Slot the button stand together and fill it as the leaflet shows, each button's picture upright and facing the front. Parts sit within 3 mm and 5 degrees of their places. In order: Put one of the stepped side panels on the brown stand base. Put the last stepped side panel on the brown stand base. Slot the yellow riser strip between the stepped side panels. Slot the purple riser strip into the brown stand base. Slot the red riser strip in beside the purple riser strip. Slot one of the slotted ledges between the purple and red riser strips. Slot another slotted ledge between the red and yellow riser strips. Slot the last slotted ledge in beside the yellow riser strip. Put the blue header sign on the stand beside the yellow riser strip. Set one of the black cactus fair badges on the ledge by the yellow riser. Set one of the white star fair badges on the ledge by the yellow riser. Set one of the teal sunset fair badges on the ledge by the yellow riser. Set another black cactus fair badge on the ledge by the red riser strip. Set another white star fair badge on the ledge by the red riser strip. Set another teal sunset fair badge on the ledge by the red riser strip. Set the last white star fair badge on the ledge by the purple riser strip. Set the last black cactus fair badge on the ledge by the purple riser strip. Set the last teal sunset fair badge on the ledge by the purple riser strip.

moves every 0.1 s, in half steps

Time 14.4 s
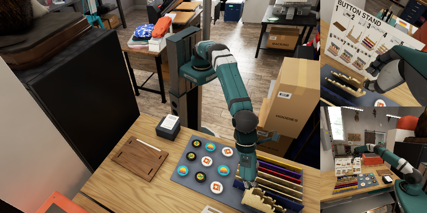C543 R564678330538593503454521414016t515530625i524561626m506561626e550611443

Rt500504500
R500500500500500500500t500503499i499498499m500497499
Rt500502500i500500499m501500500
hold
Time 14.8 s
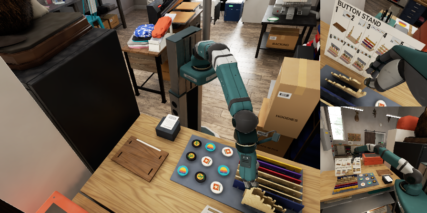C543 R564678330538593502454521414010t515534624i524559625m507559625e551611443

R500502500i500501500m500501500
R498514498
R497528495
R496530497
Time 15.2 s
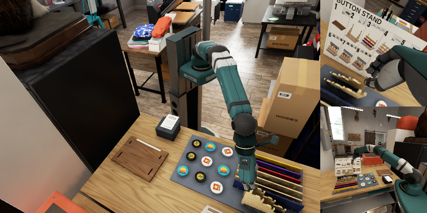C543 R564682329538593502454521414011t515534625i524560625m506560625e550613442

R498526500
R500520500
R500520500
R500522500
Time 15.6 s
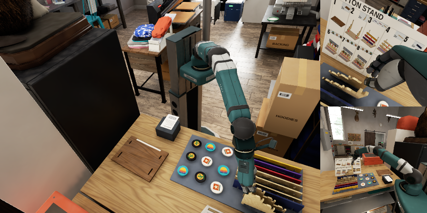C543 R564687329538593502454521414011t515534625i524560625m506560625e550615442

R500524502
R500524502
R500520500
R500512500
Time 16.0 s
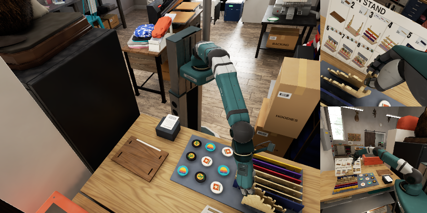C543 R564692329538593502454521414011t515534625i524560625m506560625e550616441

hold
hold
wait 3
Rt500506500i500496500m500495500
hold
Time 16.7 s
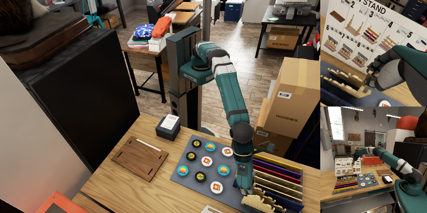C543 R564692329538593502454521414007t515536625i524558625m506558625e550616441

Rt500506500i500496500m500495500
Rt500501500i500495500m500500499
Rm500500499
Rt500505499i500500499m500498500
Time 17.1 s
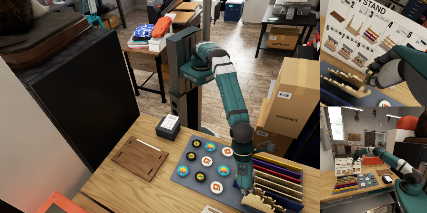C543 R564692329538593502454521414004t515536625i524554626m506557625e550616441

Rt501512497i499498499m500495499
Rt501517495i499496498m500493498
Rt502519493i498493497m499491496
Ri498492497
hold
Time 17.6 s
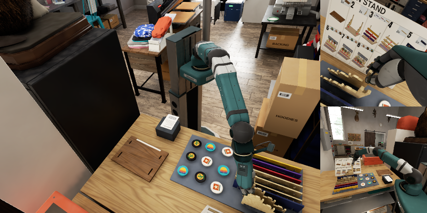C543 R564692329538593502454521414001t515539625i523555625m506556625e550616441

R500500500m499491495
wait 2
R500492500
R500482500
R500478500
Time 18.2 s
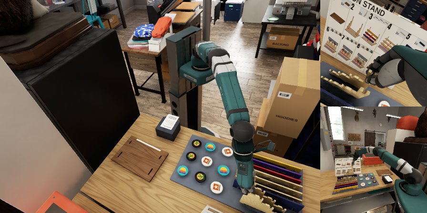C543 R564690329538593502454521414001t515539625i523555625m506556625e550616441

R500476500
R500470500
R493464503
R462462509499500504500
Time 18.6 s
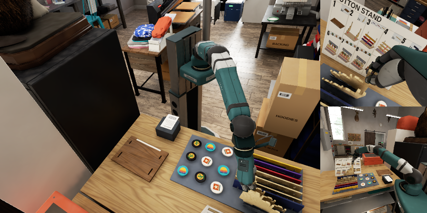C543 R562683330537593502454520414001t515540625i523556625m506556625e550613442

R426462515499500506500
R409464518499502506500t501516494
R407466519499502508500
R410470526499500508500
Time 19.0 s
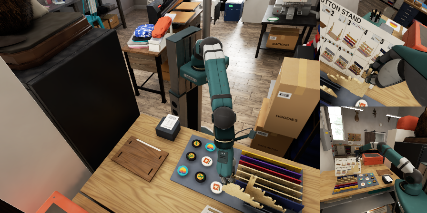C543 R542675334532595500452516414001t515540625i523556626m506556625e543605446

R412476535499500508500
R414484545499500508500
R418494556499502508500
R423500565499502508500
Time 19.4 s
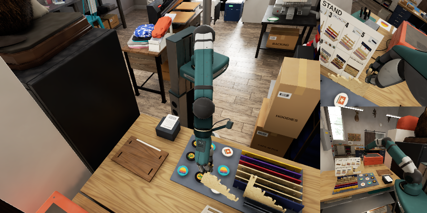C543 R524673344526596498450512414001t515540625i523556626m506556625e536594454

R426504570499502508500
R428506572501502508500
R428506570501502508500
R428504570501504508500
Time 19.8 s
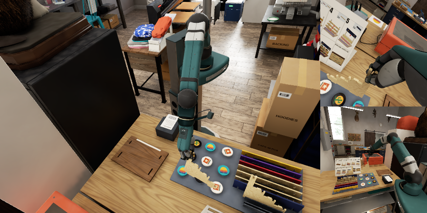C543 R508674360520598497448508415001t515540625i523556626m506556625e532584464

R426504572501504506500
R426506570503504507500
R426506570502504509500
R426506570501506508500
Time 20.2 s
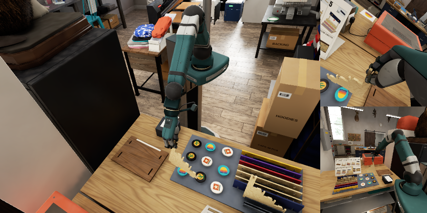C543 R492676375514599497445505417001t515540625i523556626m506556625e528579473

R428506572501506508500
R428506572502506509500
R426506572503508507500
R426506572503508507500
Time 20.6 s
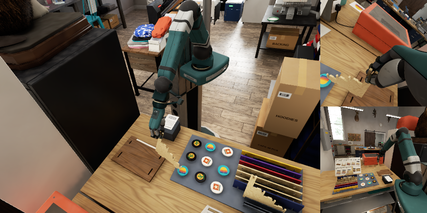C543 R477677391509600497440503420001t515540625i523556626m506556625e524575480

R426504572502506509500
R426506572502508509500
R428506568503508507500
R441504556503506507500
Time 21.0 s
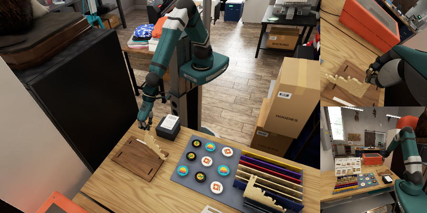C543 R462678406503600498435500424001t515540625i523556626m506556625e520573486

R458506543503504505500t500515494i499491496
R475512524
R488520508502500502500
R485520503505492507500
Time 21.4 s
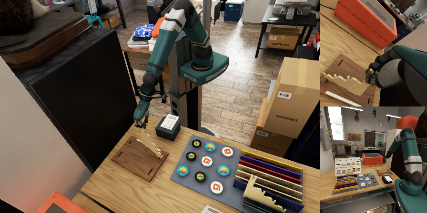C543 R457682410500600500435500424001t515539625i524555625m506556625e518574487

R477512504508484512500
R475512504510482514500
R473512501510480514500
R472514499512480514500
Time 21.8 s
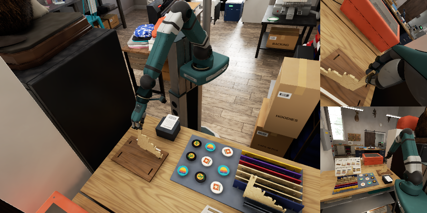C543 R451684411489599507447500415001t514539625i524554625m506556625e515576485

R472514497510480514500
R472514497507482516500
R472514495507482516500
R473516493507482516500
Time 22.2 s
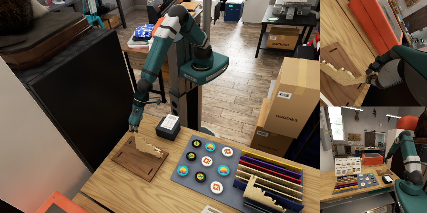C543 R444687409477597510459500409001t513539624i524554624m506555625e512579482

R473516493507482516500t503517494i498494498
R479512494506486513500
R485510495502490511500
R487508496502492509500
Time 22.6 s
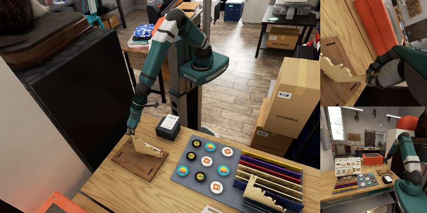C543 R440690408467594511468500405001t513539624i524555625m506555625e509582480

R489508496502492509500
R492506497t504516494i498492497
hold
R500500502
hold
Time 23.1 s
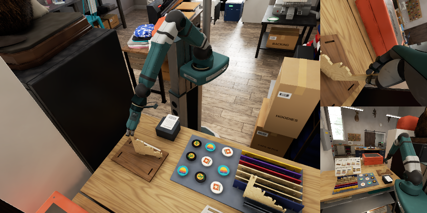C543 R438691407465593511471500404001t514539624i523555625m506555625e508583479

hold
hold
hold
R498500502
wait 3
Rt505523491i498488495m500488494
R500498502t506526489i498487495m500487493
R500486502m499487493
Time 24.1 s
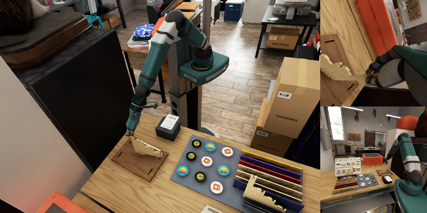C543 R438690407465593511471500404000t515539625i524554625m507555625e508583479

R500476500502498502500
R499472492509488504500i496487494
R499470482517478507500
R498472477521474508500
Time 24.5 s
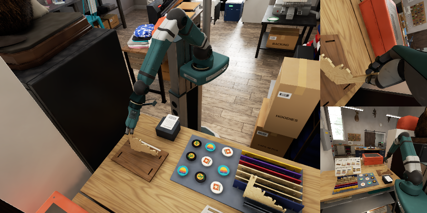C543 R438685406461591514479506402000t514539625i524555625m505554624e509581480

R498474477521472508500
R500476480519472508500
R502480480519472508500
R500488480519472508500
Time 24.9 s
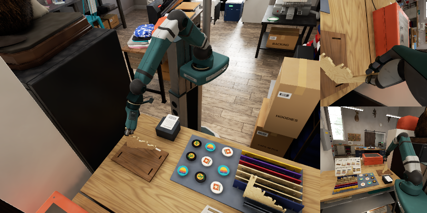C543 R437679401452586518500520402000t515539625i524555625m505554624e510583478

R500498480519472508500
R501508482517472507500
R503514484517472505500
R505518485517472505500
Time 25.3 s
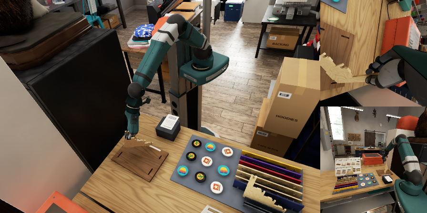C543 R437680397444580518519534408000t515539625i524555625m505554624e508586474

R505520485517470505500
R503520484517470505500
R503520486517470505500
R503520486515470505500
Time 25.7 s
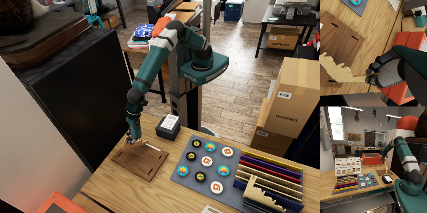C543 R438685394436576515537547420000t515539625i524555625m505554624e507591470

R503520486515470505500
R503520486515470505500
R501518486515468505500
R501520486515468505500
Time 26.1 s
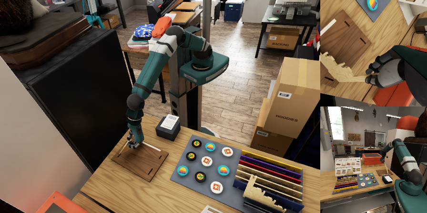C543 R438689390431572508553558437000t515539625i524555625m505554624e505596466

R501520486516470503500
R499524484514470503500
R496530479512472502500i496485493m500489494
R486532475508482501500
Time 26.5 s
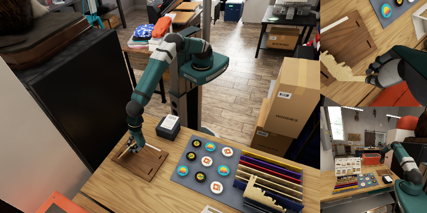C543 R438695386428570499563565457000t515539625i524555625m506553624e503603461

R480532476
R486522485
Ri498487494m499489494
hold
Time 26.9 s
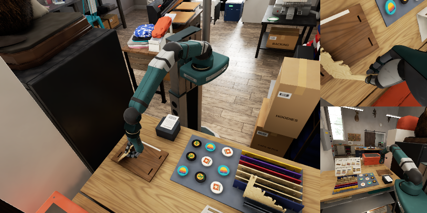C543 R435699382429570499564565460000t515539625i522554625m507554624e501610458

hold
hold
hold
hold
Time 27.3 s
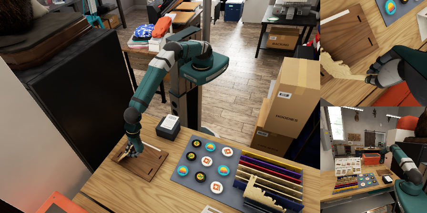C543 R435699383428570498564565460000t516539625i521554625m509554624e501610458

R500500498
hold
hold
R500498500
hold
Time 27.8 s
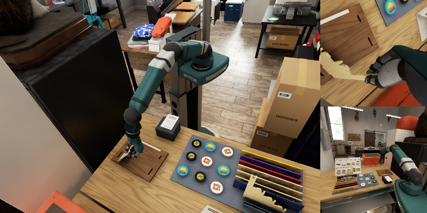C543 R435699382428570498564565460000t516539625i521554625m509554624e501610458

R497498504
R494496509500498502500i499488495
R492496513
R489496514502498502500
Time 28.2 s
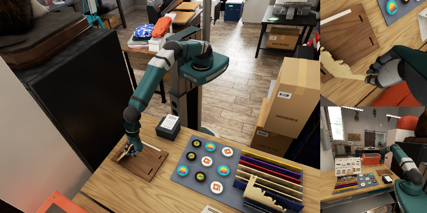C543 R434699384428569498564566460000t516539625i522554625m509554624e501609459

R490498512
R493502507
R495506503
R495508503
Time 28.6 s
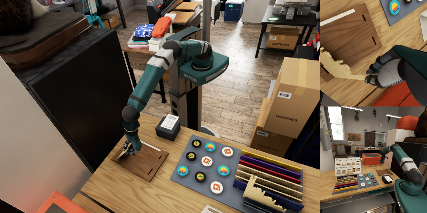C543 R432699385428569498564566461000t516539625i522554625m509554624e500609460

R495506503i499488495m496488493
R497504504
hold
R502502502m501489494
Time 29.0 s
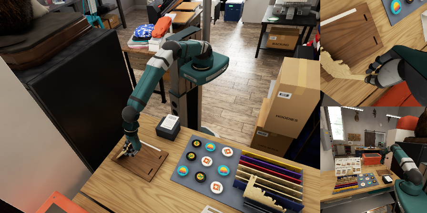C543 R431700386427569498564566461000t516539625i524554625m503553624e500609460

R502504500
R505504497
R505504495
R503504494t501527488
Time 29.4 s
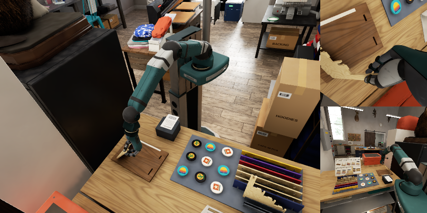C543 R432701386428569498564566461000t517539625i524554625m506554624e500610459

R503504496
R500504498
hold
R500500500500500500500
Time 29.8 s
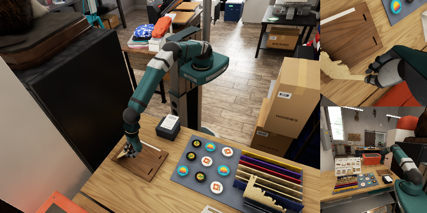C543 R432702385428569498564566461000t517539625i524554625m506554624e500611459

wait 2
R496498501t500514495i498494498m500494497
R489494504500502500500t499500500i500499500m500499500
R482486509500504500500t500498500i500502500m500502500
R479480514500504500500t500496500i500504500m500504500
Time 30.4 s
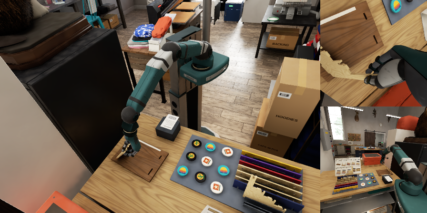C543 R430700386428569499564566460003t516536625i524555625m506554625e499611460

R477478516500504500500t500491499i501511500m500511500
R475478516500504500500t499491499i500511500m500510501
R475480516500504500500t499494499i500507500m500506501
R474482518500506500500t499498500i499502500
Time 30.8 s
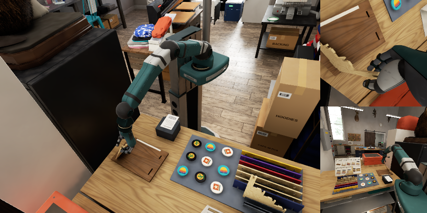C543 R425695390428569501562566458022t516528624i524566625m506565625e497610462

R472484517500506500500i499498500
R472484517500506500500
R472486519t500501500
R472488519500504500500
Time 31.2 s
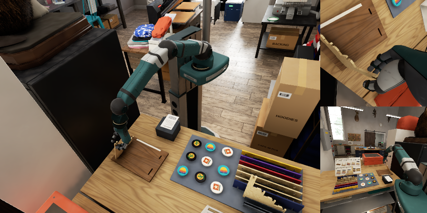C543 R419692394428569504561566456021t515528625i524565625m506565625e495610464

R470490519500506500500
R470492519500506500500
R477494514500504500500
R484496511500504500500
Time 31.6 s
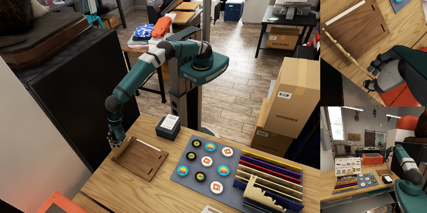C543 R413690397428569507559566454021t515529624i524564625m506565625e492611465

R484496511
R484496511500502502500
R484498509500502500500
R486498510500504500500
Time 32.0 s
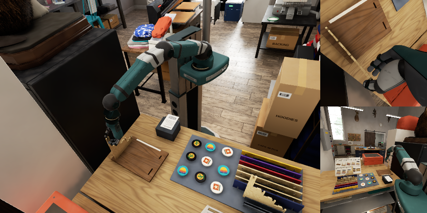C543 R409689400428569508558566452021t515529624i524564625m506565625e491612466

R486498510
R486498510500502500500
R493498505
R502498500
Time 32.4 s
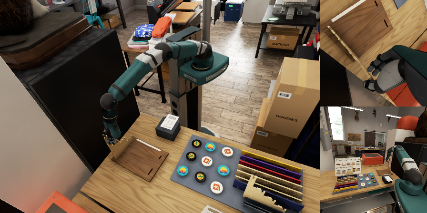C543 R407689401428569510557566451021t515529624i524564625m506565625e490614467

hold
hold
hold
R503486505
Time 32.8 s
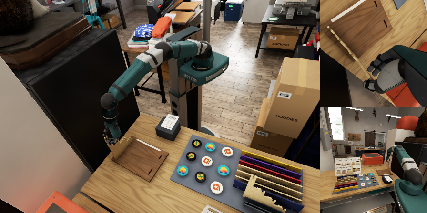C543 R407689401428569509557566451021t515529624i524564625m506565625e490613467

R508470512
R509462516
R510466514
R505480507
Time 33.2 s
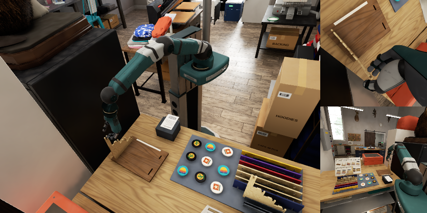C543 R409682404428569509557566451021t515529624i524564625m506565625e492606469

hold
hold
R500500500
R507498497498502500500t500505500i500496500m500495500
